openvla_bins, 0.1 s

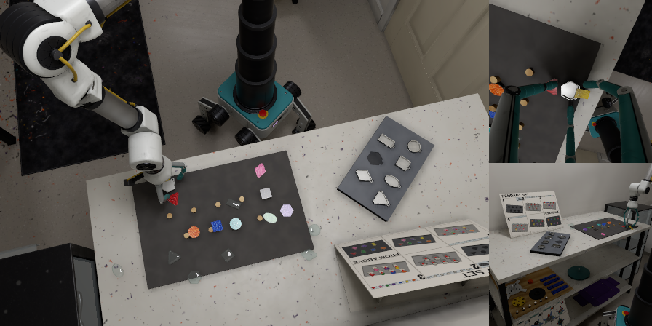R -235 64 1256, 1 30 95, -1 -95 30, 61, tips 0 -37 199, 32 18 199, -32 19 200. Base. Camera 1242, -1 -31 -95

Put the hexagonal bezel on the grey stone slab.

128 128 129 128 128 128 90 128 128 128 128 128 128 128 128 128 128 128 128
